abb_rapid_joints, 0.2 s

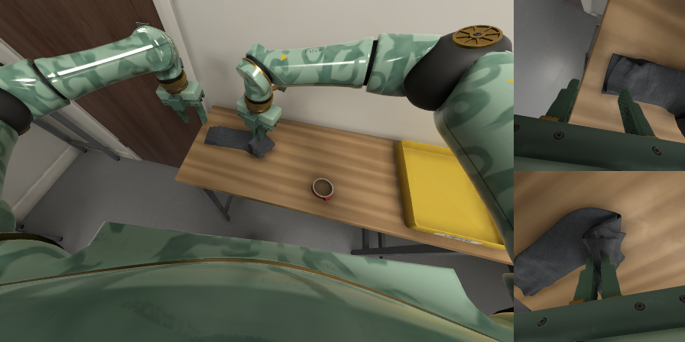R joints 99 0 -107 77 -111 88 -105, 479 46 77, 0 0 -100, -42 -91 0, 7. L joints 82 49 -82 94 113 -100 75, 517 260 82, 1 -8 -100, 0 -100 8, 54. Torso joints 310. Base. Camera 139 8 505, 45 6 -89, 13 -99 0
T_ROB_R: MoveAbsJ [98.7,0.2,-106.8,76.9,-111.4,88.0,-104.6], vmax, fine, tool0;
T_ROB_R: g_MoveTo 6.6;
T_ROB_L: MoveAbsJ [82.1,48.9,-81.5,94.0,113.2,-100.5,75.3], vmax, fine, tool0;
T_ROB_L: g_MoveTo 53.6;
Set_torso [310.2];
Set_base [0.0,0.0,0.0];

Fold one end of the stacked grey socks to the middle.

T_ROB_R: MoveAbsJ [96.2,-6.0,-108.2,65.5,-109.7,86.8,-117.1], vmax, fine, tool0;
T_ROB_R: g_MoveTo 6.9;
Set_base [0.0,0.1,0.0];
